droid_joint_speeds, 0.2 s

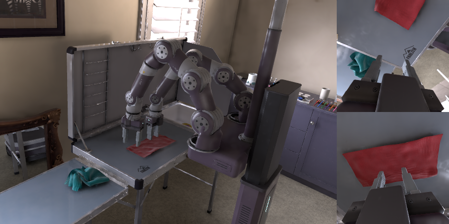R joints -24 49 12 91 0 29 -154, 458 -13 845, -1 0 -100, 3 100 0, 45. L joints 4 27 18 110 1 25 -79, 414 213 910, 0 -1 -100, -96 -27 1, 56. Torso joints 713. Base. Camera -389 1166 1580, 51 -78 -37, -81 -58 11

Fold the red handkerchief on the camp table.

[-0.05, 0.31, 0.07, -0.21, -0.01, -0.15, 0.01, 0.52, 0.00, -0.01, 0.00, 0.01, 0.00, 0.00, 0.00, 0.40, 0.000, 0.000, 0.000, 0.00]
